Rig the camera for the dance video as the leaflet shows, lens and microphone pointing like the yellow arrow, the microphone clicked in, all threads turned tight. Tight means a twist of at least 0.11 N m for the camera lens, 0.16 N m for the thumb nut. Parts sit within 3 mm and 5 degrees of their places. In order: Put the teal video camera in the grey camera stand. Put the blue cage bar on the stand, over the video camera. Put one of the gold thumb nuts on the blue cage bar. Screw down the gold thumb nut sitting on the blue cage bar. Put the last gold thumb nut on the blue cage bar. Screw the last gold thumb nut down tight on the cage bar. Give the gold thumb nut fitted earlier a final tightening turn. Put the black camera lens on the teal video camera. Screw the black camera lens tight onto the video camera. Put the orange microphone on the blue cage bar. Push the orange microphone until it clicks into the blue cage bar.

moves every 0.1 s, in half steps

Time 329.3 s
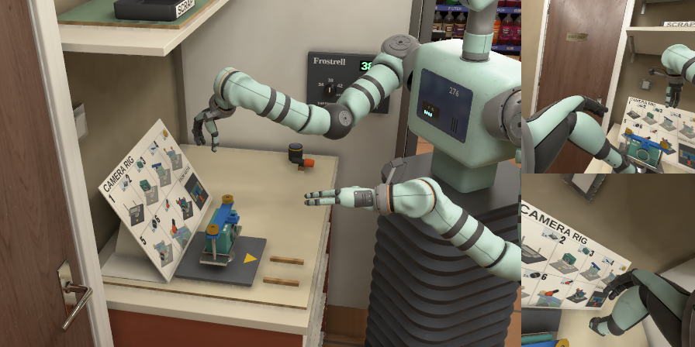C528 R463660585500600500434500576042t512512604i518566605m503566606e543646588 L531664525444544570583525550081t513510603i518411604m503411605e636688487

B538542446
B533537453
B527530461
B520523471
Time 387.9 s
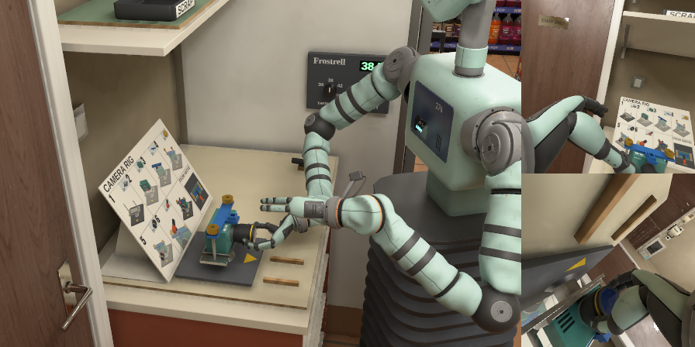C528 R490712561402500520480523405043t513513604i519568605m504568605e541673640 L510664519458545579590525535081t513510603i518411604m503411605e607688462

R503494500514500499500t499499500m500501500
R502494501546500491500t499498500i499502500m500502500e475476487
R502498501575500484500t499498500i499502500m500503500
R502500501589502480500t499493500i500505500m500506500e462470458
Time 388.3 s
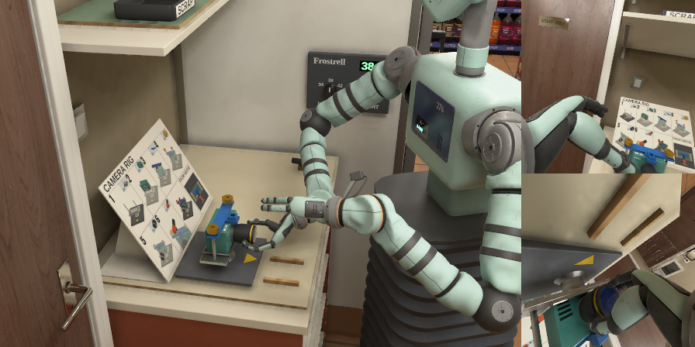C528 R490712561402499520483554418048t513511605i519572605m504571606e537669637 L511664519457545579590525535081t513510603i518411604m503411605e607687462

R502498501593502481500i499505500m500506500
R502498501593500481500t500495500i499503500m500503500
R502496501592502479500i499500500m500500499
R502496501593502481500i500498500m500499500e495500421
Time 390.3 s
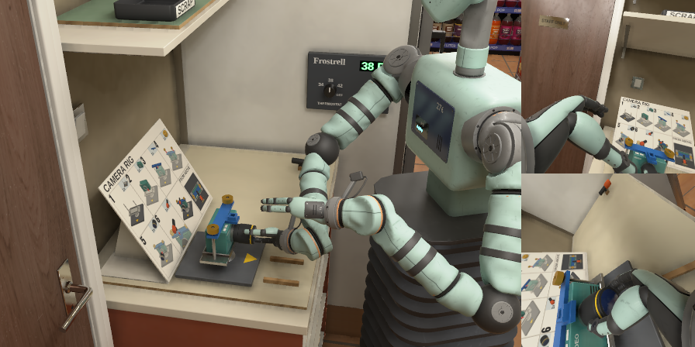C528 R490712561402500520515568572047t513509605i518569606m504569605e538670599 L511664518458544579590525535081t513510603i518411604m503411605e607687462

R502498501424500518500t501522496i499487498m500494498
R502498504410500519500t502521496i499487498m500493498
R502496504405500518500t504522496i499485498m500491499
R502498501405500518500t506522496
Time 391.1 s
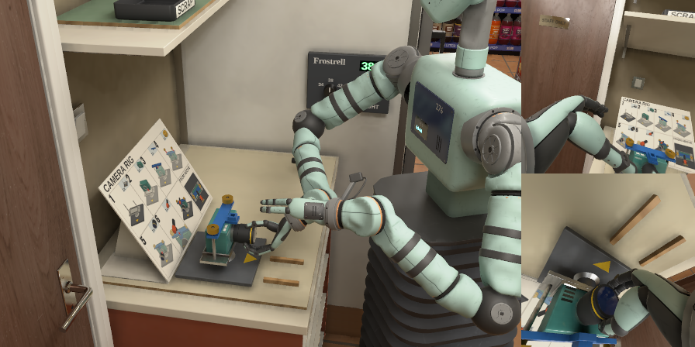C528 R489712559402500521489585448034t500518602i520567605m504564605e532666629 L510664517458544579590525535081t513510603i518411604m503411605e608688462

R504502514405498521500t513514498i498488498m500497499
R505504517405500521500t512509500i499491499m500500499e539534547
R505508517412500519500t513503501i499494499m500502500e542538531
R504510514444500511500t515498502i499496499m500503500
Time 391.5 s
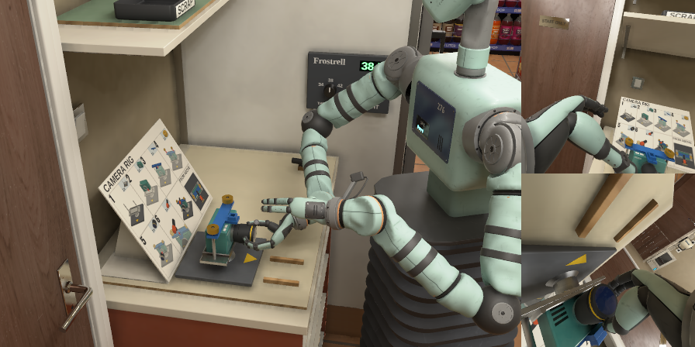C528 R490711560402500520481530407030t497522601i519566605m504563604e540671639 L511664518458544579590525535081t513510603i518411604m503411605e607688462

Rt516497503i499497500m500502501
R501506506496500502500t513498502i499497500m500501500
Rt508506500i499494500m500499500
Rt504516497i500489499m500496499
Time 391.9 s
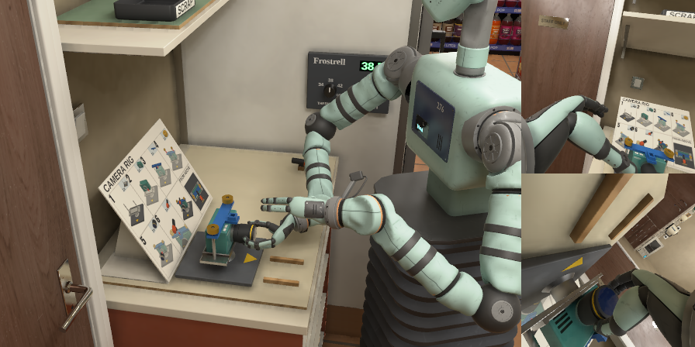C528 R490711561402500520481521404041t505513604i518568605m503566605e541673640 L511664519458545579590525535081t513510603i518411604m503411605e607687462

R502496501500500500500t503522495i500486498m501494499
hold
Rt502522495i499485498m501493499
hold
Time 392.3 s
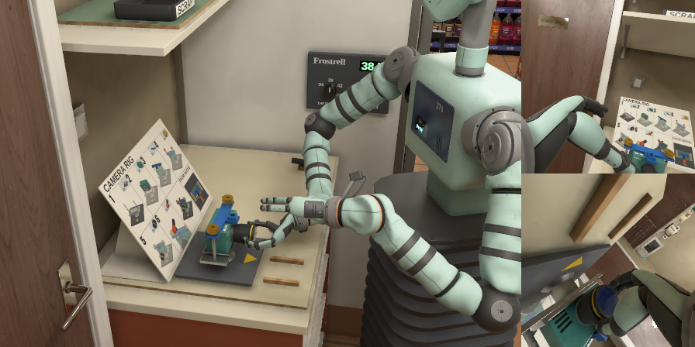C528 R490711561402501519481520404039t504515603i519568606m504565605e541673640 L511664519458545579590525535081t513510603i518411604m503411605e607687462

Rt501518496i499487498m500494499
R502500501503502500500t501508499i500495500m500498500
R500502503506502499500t501500500i500501500m500501500
R500502503508502499500t500499500m500502500
R500502503514500499500t500499500i500502500m501502500
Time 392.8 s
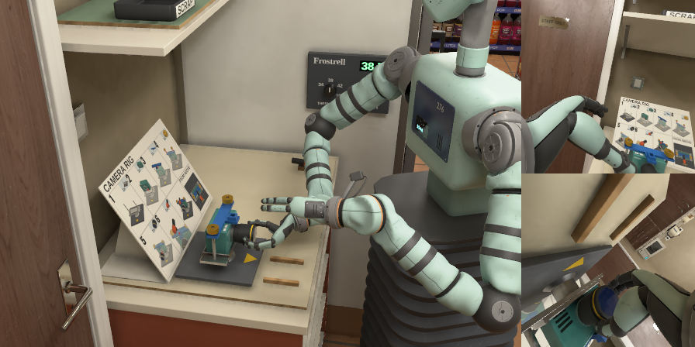C528 R490712561402500520480524405043t504513603i519569606m503567605e541673640 L511664518458544579590525535081t513510603i518411604m503411605e607687462

R500500503543500491500t501498500i500502500m501502500
R499498502581502483500t501496500i500505500m500504500e463466472
R500496500600500479500t505491501i500507500m500507500
R502496501606500478500t507493501i499504500m500507500
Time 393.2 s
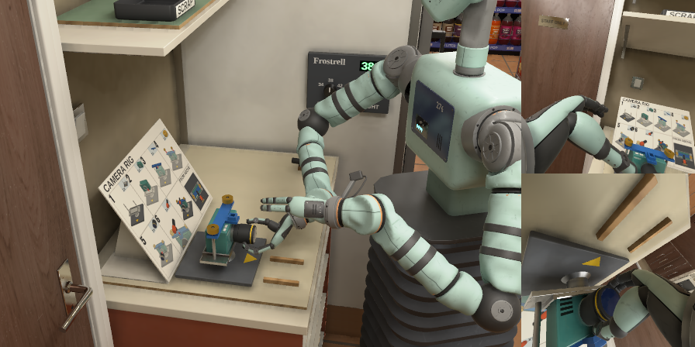C528 R489712561402500520485570430051t505509604i519574606m504571605e535667634 L511664519458545579590525535081t513510603i518411604m503411605e607687462

R503496500606502478500i499501500m500503500e475486426 L503498500
R503496500603502478500t504499500
R504496498569500484500t502500500i500499500
R503496500526502493500
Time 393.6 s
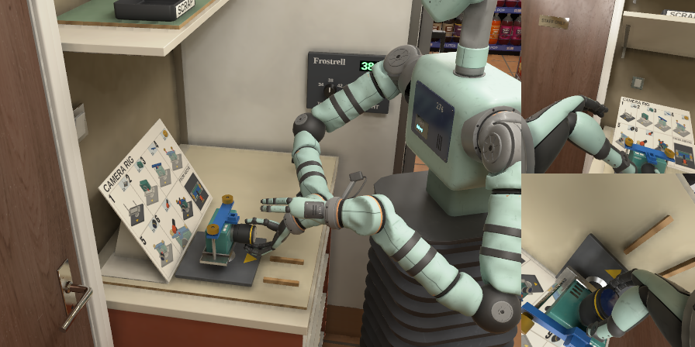C528 R490712561402500519498600492058t511504604i518575606m504575605e532666620 L511664518458544579590525535081t513510603i518411604m503411605e607687462

Rt501500500
hold
R500496503500500500500
hold
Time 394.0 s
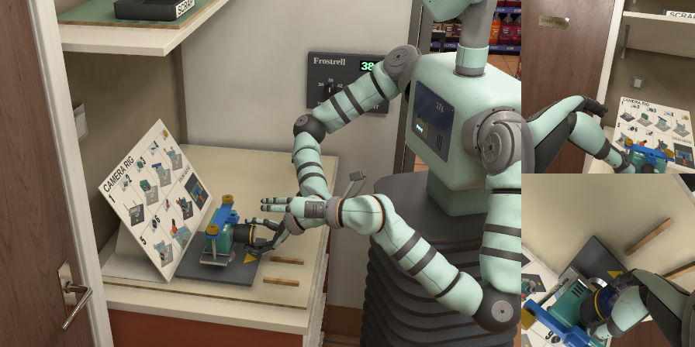C528 R490712561402500520499600494058t512504604i518575606m504575605e532666619 L511664519458545579590525535081t513510603i518411604m503411605e608687462

Rt501505500i500497500m500496500
R502498501497500500500t501511500i500492500m500490500
R502498501494500501500i500490500m500489500
R500498503493500502500t500505500i500491500m500495500
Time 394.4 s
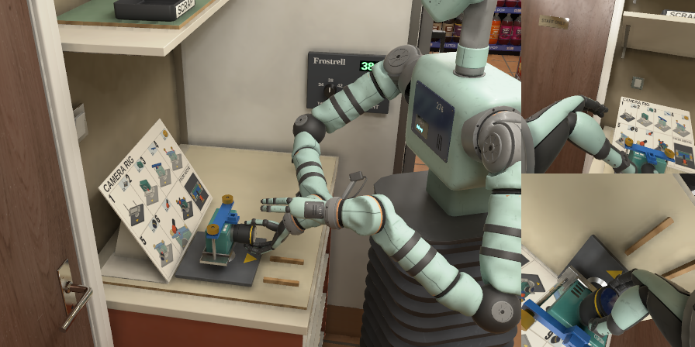C528 R490712561402500520499600492045t513511604i518569606m504568606e532666620 L511664518458544579590525535081t513510603i518411604m503411605e608687462

R500496503481500505500t500501500i500500499m500499500
R500496503453500510500t501510499i499496499m500497499
R500496503429500514500t502519497i499490498m500494498
R502498501419500517500t503522496i499487498m500492498e510502557
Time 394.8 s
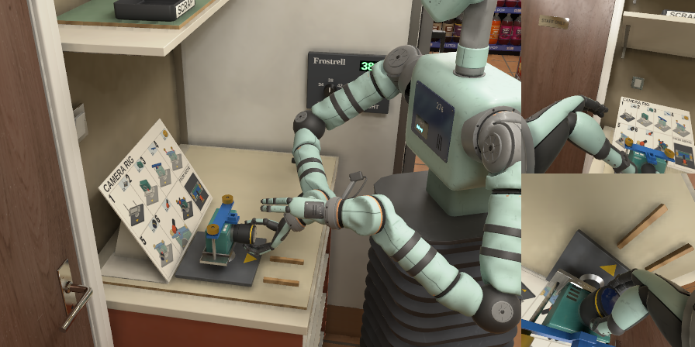C528 R489712561402500521492592461044t510512604i518569605m504568605e533666627 L511664518458544579590525535081t513510603i518411604m503411605e608687462

R502498501419500517500
R503498503421498518500t509522496i498485498m500490498
R502498504419498517500t513522496
R503500505419500517500t516521496i498485498e536530532
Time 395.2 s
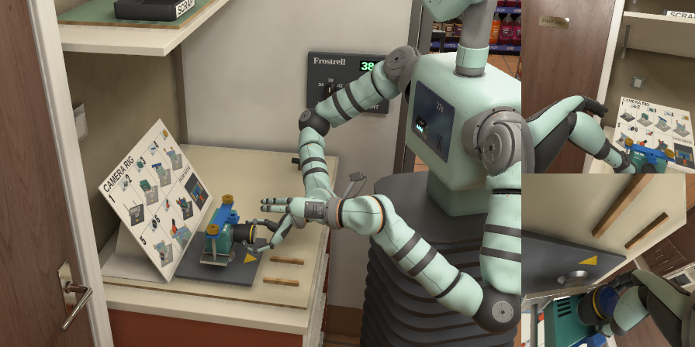C528 R489711560402500520483551416038t503515603i519567605m504565605e538669638 L511664518458544579590525535081t513510603i518411604m503411605e608687462

R505504507432500514500t517521496m499494499
R504506508462498508500t519520496i498485498
Rt512516498i499489499m500497500
Rt512512499i499491499m501498500
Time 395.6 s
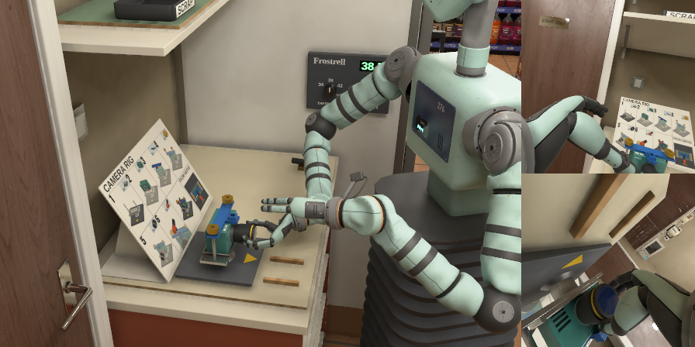C528 R489711560402500519481522404034t500518603i519566605m503563604e542673640 L511664518457544579590525535081t513510603i518411604m503411605e607687462

R505508507497502500500t513507500i499493499m501499500
Rt514504501i499495499m501500500
Rt515501502i499497500
R500496503500500500500m500501500
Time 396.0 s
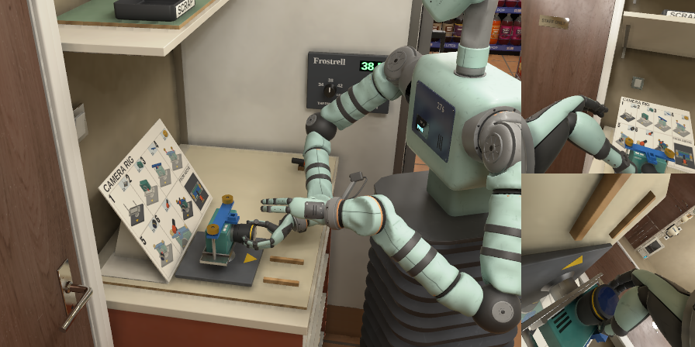C528 R489711561402500520481522404037t500516603i518567605m503564605e542673640 L511664518458544579590525535081t513510603i518411604m503411605e607687462

R500496503t513503501
Rt506505500i499497500
Rt503505500
hold
R502496501500500500500
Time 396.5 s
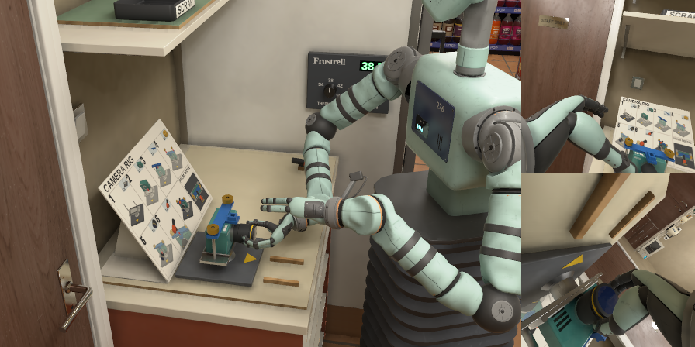C528 R489711561402500519481522404041t507513604i518568606m503565605e542673640 L511664518458545579590525535081t513510603i518411604m503411605e607687462

hold
Ri501496500m500499500
hold
Rt502504500
R500502503t501502500i500498500
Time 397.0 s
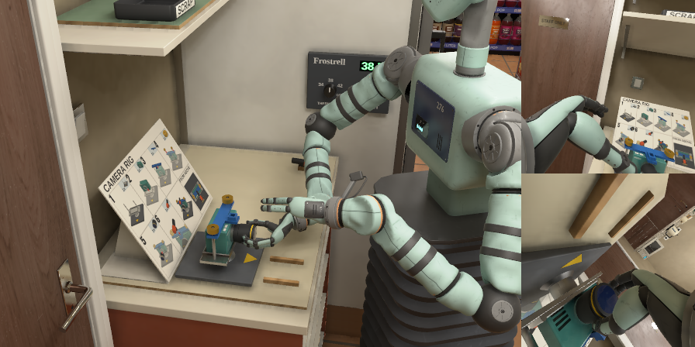C528 R489710561402500519481522404041t507513604i519568606m503565605e542673640 L511664518458545579590525535081t513510603i518411604m503411605e607687462

R502508504497502500500t500499500i499500500m500501500
R503508505i499501500m500502500
Rt501498500i499502500m500502500
Rt501498500i500503500m500502500
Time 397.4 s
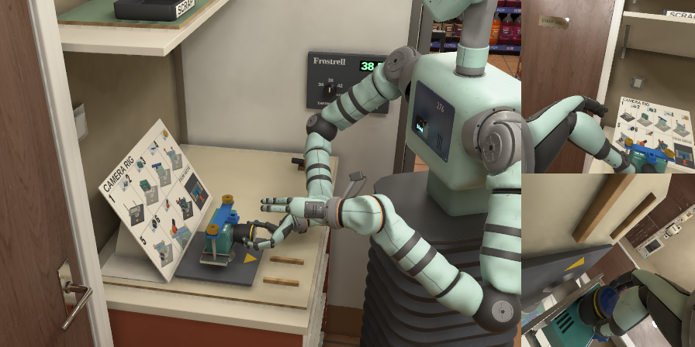C528 R489712561402500520480521404046t506511604i518570606m503568605e543674640 L511664518458545579590525535081t513510603i518411604m503411605e607687462

Rt501496500i500504500m500503500
Rt504492500i500507500m501509500
Rt505493500i500505500m501509500
R514496499i500502499m500506500
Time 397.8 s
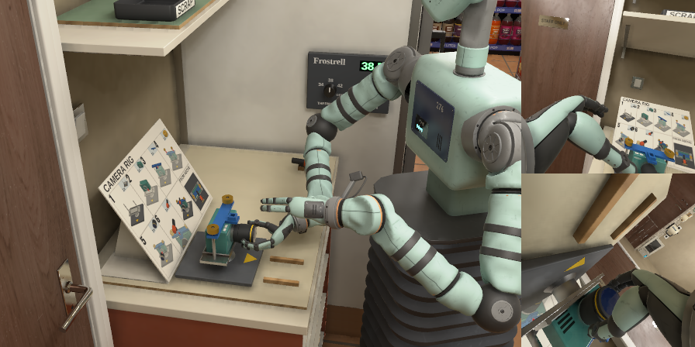C528 R490712561402500520480521404059t510504604i518577606m504576605e543674640 L511664519458545579590525535081t513510603i518411604m503411605e607687462

R531496494t503498500m500501500
R540496492
R542498493
R536498493500500500500
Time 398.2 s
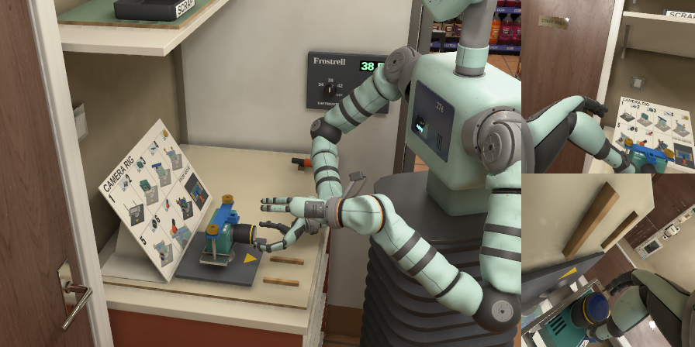C528 R498712559402500520480521404060t512503604i518576605m503576605e546677640 L511664519458545579590525535081t513510603i518411604m503411605e607687462

R527498496
R514496499
R506498499
R503498500
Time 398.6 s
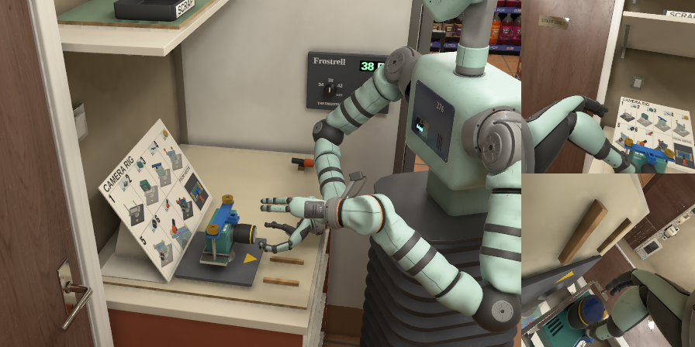C528 R500712559402500520480521404060t512503604i518576605m503576605e547678640 L511664519458545579590525535081t513510603i518411604m503411605e607687462

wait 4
R503498500
hold
hold
R504480511495508503500t501502500i500497500m500499500
R507460523485516509500t501506500i500493500m500495500e514508511
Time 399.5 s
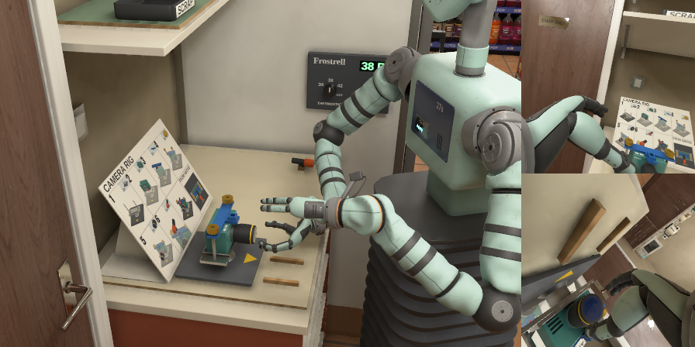C528 R501711560403500523478519404060t512503604i518575605m503576605e548679640 L511664518458545579590525535081t513510603i518411604m503411605e607687462

R512442536477522512500
R513428547470530514500t500506500i500494500m500495500
R514420558465536518500t500501500i500499500m500498500
R517420565464540522500t500506500i500496500m500498500
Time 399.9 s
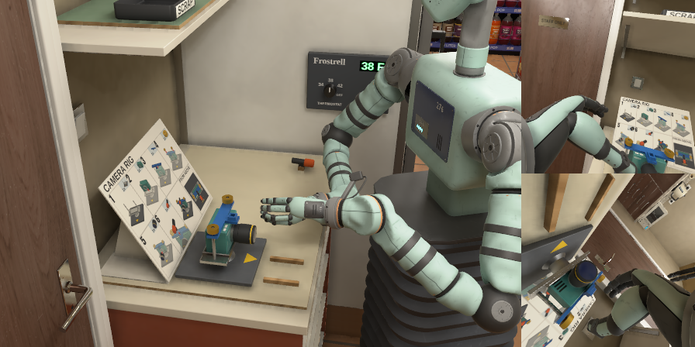C528 R503696570410498543457495410048t513509604i518568605m504571605e556683644 L511664519458544579590525535081t513510603i518411604m503411605e607687462

R517426574463540524500t500502500i500499500m500498500e548526508
R518432579461540522500t500506500i500496500e548522508
R520440583462540521500t500499500i500501500m500498500e553522505
R520448586462542521500t500499500e554522503
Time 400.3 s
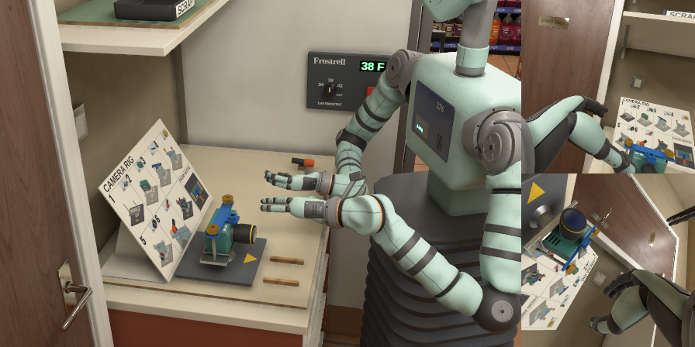C528 R507682588427501568436464432042t513513604i518566605m504569605e567688647 L511664518458545579590525535081t513510603i518411604m503411605e607687462

R521456592462542521500
R522462593464540522500
R522470596464540522500
R523478599462542521500e555516496
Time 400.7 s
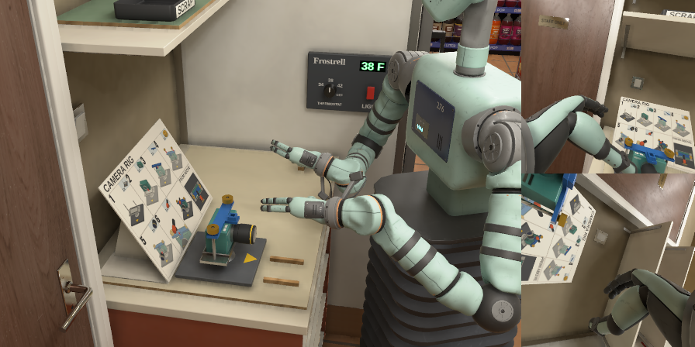C528 R512674609449514585428439467044t513511604i518568605m504568605e580693647 L511664519458545579590525535081t513510603i518411604m503411605e607687462

R523486601462542521500e552514493
R523492601462540521500
R522502600462540521500
R522510600462540521500
